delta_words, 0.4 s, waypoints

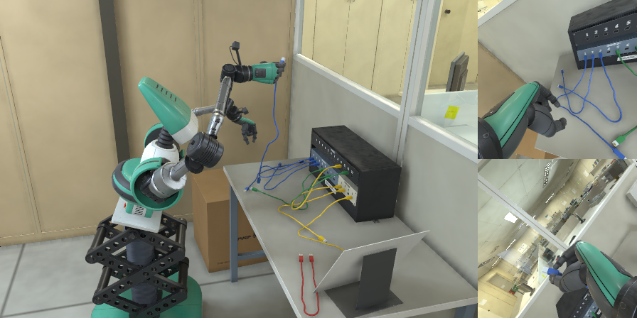R 158 366 1692, 58 1 81, 81 -3 -58, 3, tips 16 33 124, 16 57 125, 6 45 63, -10 43 56, -22 42 51. L 59 814 2032, 15 98 -16, -72 0 -70, 14, tips 15 -27 124, 15 -68 126, 6 -43 74, -10 -40 66, -21 -39 59. Base. Camera 1776, 0 41 91, 100 0 0

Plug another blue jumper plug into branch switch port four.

R right 1 up 3 away 1 tipaway 0 close 3t501512496i502489496m500500500r500500500l501498502 L down 1 tipaway 0 close 1t500500500i500500500m500500500r500500500l500500500 B500500500
